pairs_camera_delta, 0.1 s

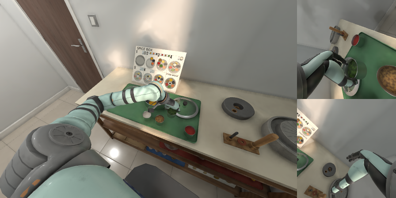R 369 -174 176, 6 68 73, 52 -64 56, 81, tips 13 -10 103, 18 89 104, 3 90 105. L 138 63 574, 15 39 91, -95 -18 24, 31, tips 13 -9 105, 13 -68 105, 5 -36 56. Base. Head 32 42. Camera 568, -6 -68 -73

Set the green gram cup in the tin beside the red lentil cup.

R: position x=+0 y=+0 z=+0 | L: position x=-19 y=-53 z=+36 rotation rx=+0.5 ry=+1.3 rz=+1.5 grip=-14 thumb thumb_x=+1 thumb_y=-13 thumb_z=-1 index index_x=+1 index_y=+13 index_z=-1 middle middle_x=+0 middle_y=+0 middle_z=-2 | base forward=+0 left=+0 turn_left=+0.0
